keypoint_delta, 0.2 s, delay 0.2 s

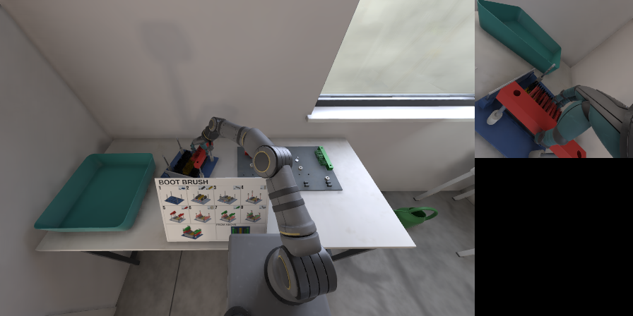R -186 602 544, -1 100 -1, -95 -1 30, 53, tips 13 7 105, 20 72 106, 5 72 105. Base. Head 0 50. Camera 749, 0 77 64, 100 0 0

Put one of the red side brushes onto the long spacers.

R500566500487501503514501495t500510499i500495500m500494499 B500500500
